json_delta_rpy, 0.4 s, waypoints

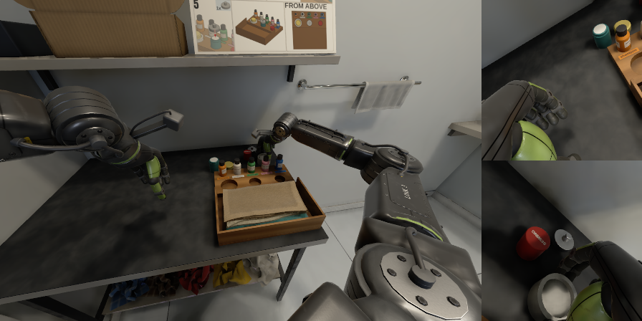R 544 -472 32, 0 0 -100, 96 -27 0, 53, tips 15 11 124, 24 79 125, 6 79 125, -9 40 60, -20 39 54. L 439 -46 160, -16 -6 -99, -96 25 14, 46, tips 15 -16 124, 21 -77 125, 4 -78 125, -13 -78 122, -28 -80 109. Base. Head -33 35. Camera 95 -51 444, 68 -45 -58, -55 -84 0

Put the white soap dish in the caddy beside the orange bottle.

{"right": {"position": {"x": 0.4, "y": -0.1, "z": 12.9}, "grip": 0.40, "thumb": {"thumb_x": 1.8, "thumb_y": 21.9, "thumb_z": -2.8}, "index": {"index_x": -1.2, "index_y": -11.5, "index_z": -1.7}, "middle": {"middle_x": -0.1, "middle_y": -10.4, "middle_z": -2.1}, "ring": {"ring_x": -0.8, "ring_y": 0.5, "ring_z": -2.7}, "little": {"little_x": -0.5, "little_y": 1.1, "little_z": -2.1}}, "left": {"position": {"x": 0.0, "y": -0.3, "z": -0.1}, "thumb": {"thumb_x": 0.1, "thumb_y": 0.3, "thumb_z": 0.1}, "index": {"index_x": -0.1, "index_y": -0.7, "index_z": -0.6}, "middle": {"middle_x": 0.0, "middle_y": -0.4, "middle_z": 0.1}, "ring": {"ring_x": -0.2, "ring_y": 0.4, "ring_z": 0.1}, "little": {"little_x": -0.2, "little_y": 0.6, "little_z": 0.2}}, "head": {"pan": 0.1, "tilt": 0.0}}
